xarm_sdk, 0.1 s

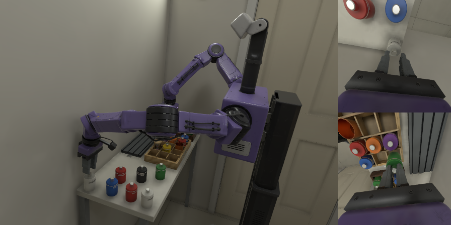R 451 -168 131, 0 -11 -99, 100 3 0, 15. L 585 382 96, 10 0 -99, -3 100 0, 30. Base. Camera 38 1038 677, 31 -88 -36, -93 -36 9
right.set_servo_cartesian([451.4, -167.7, 130.5, -179.9, 6.0, 91.5])
right.set_gripper_position(134)
left.set_servo_cartesian([585.3, 382.1, 96.1, -180.0, 5.9, -178.4])
left.set_gripper_position(269)
base.move(0.0, 0.0, 0.0)

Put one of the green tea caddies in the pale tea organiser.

right.set_servo_cartesian([450.5, -167.5, 104.4, -179.9, 6.1, 91.5])
right.set_gripper_position(79)
left.set_servo_cartesian([585.2, 382.0, 96.1, -180.0, 6.0, -178.4])
